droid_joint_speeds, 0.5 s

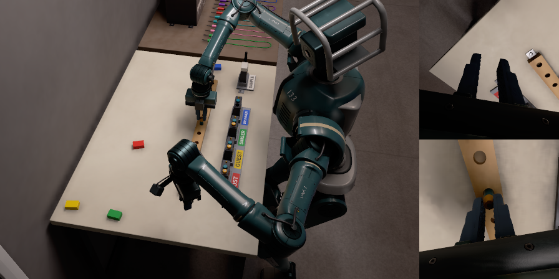R joints 115 18 -124 102 -68 62 -19, 428 -61 920, -1 0 -100, -100 -1 1, 13. L joints 111 80 -91 107 -81 107 -116, 382 409 1055, 1 0 -100, 58 -82 1, 23. Torso joints 368. Base. Camera 217 989 1995, 11 -65 -75, -98 -18 1

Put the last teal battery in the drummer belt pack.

[0.34, 0.22, 0.11, 0.34, 0.18, 0.16, 0.07, 1.00, 0.00, 0.00, 0.00, 0.00, 0.00, 0.00, 0.00, 0.79, 0.000, 0.000, 0.000, 0.000]
